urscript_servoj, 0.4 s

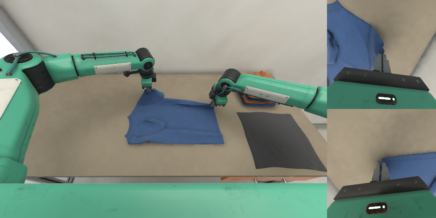R joints 77 52 -93 103 -110 72 -35, 605 -277 841, 18 0 -98, -98 0 -18, 4. L joints 88 24 -100 86 79 -75 -25, 673 80 893, 18 1 -98, 98 0 18, 2. Torso joints 623. Base. Head 0 52. Camera 131 -1 1407, 61 0 -79, 0 -100 0
servoj([1.3389, 0.9058, -1.6183, 1.7965, -1.9179, 1.2643, -0.6185]) # right
rq_move(245) # right
servoj([1.5372, 0.4130, -1.7367, 1.4965, 1.3801, -1.3118, -0.4414]) # left
rq_move(249) # left
set_torso([0.623])
set_base([0.000, 0.000, 0.0000])
set_head([-0.0011, 0.9066])

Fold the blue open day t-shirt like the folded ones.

servoj([1.3199, 0.9683, -1.6217, 1.9206, -2.0741, 1.2058, -0.5143]) # right
rq_move(242) # right
servoj([1.5778, 0.4873, -1.7482, 1.7392, 1.2431, -1.3175, -0.2486]) # left
rq_move(255) # left
